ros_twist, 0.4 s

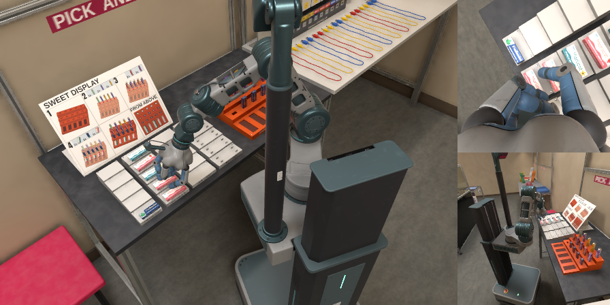R 230 422 938, -1 44 -90, 64 -69 -34, 0, tips 0 23 127, 24 0 157, 0 -18 94, -22 0 157. Base. Camera -615 425 1875, 68 -18 -71, -31 -95 -6

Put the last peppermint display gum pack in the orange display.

twist: {linear: {x: -0.094, y: 0.132, z: -0.017}, angular: {x: 0.22, y: 0.44, z: -0.34}}
gripper: {position: 0.000}
thumb: {thumb_x: 0.000, thumb_y: 0.000, thumb_z: 0.000}
index: {index_x: 0.000, index_y: 0.000, index_z: 0.000}
middle: {middle_x: 0.000, middle_y: 0.000, middle_z: 0.000}
ring: {ring_x: 0.000, ring_y: 0.000, ring_z: 0.000}
cmd_vel: {linear: {x: 0.000, y: 0.000}, angular: {z: 0.000}}
